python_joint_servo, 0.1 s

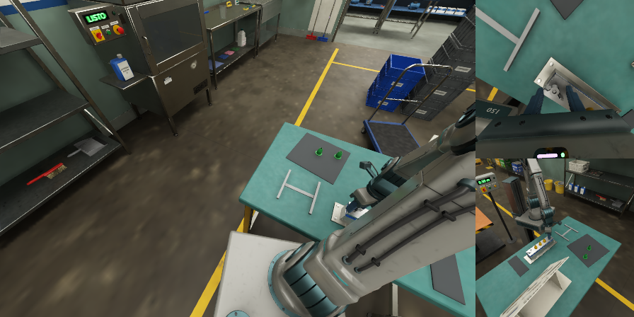R joints 44 13 4 135 -2 32 -60, 320 -219 92, 0 0 -100, 38 -93 0, 44. Torso joints 563. Base. Camera -2 163 688, 62 11 -78, 17 -98 0
arm.servo_j([0.769, 0.234, 0.077, 2.357, -0.042, 0.552, -1.047])
arm.gripper.move(0.044)
torso.move(0.563)
base.move(0.000, 0.000, 0.000)

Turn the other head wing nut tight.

arm.servo_j([0.770, 0.211, 0.078, 2.351, -0.037, 0.580, -1.050])
